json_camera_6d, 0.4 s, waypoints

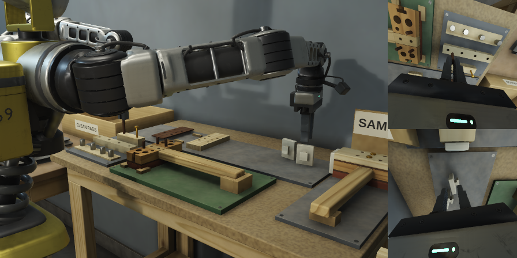R 295 17 985, 1 97 25, -49 23 -84, 25. L -204 -41 1090, 1 97 26, -75 -16 65, 6. Base. Camera 1220, -1 -97 -26
{"right": {"position": [0.295, 0.017, 0.985], "rotation": [0.871, 0.114, -0.478, -0.491, 0.229, -0.840], "gripper": 0.025}, "left": {"position": [-0.204, -0.041, 1.090], "rotation": [-0.666, 0.201, -0.719, -0.746, -0.164, 0.645], "gripper": 0.006}, "base": [0.000, 0.000, 0.000]}

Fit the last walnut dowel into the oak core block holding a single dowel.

{"right": {"position": [0.295, 0.018, 0.985], "rotation": [0.871, 0.114, -0.478, -0.491, 0.229, -0.841], "gripper": 0.025}, "left": {"position": [-0.115, -0.028, 0.979], "rotation": [-0.665, 0.198, -0.720, -0.746, -0.162, 0.645], "gripper": 0.000}, "base": [0.000, 0.000, 0.000]}
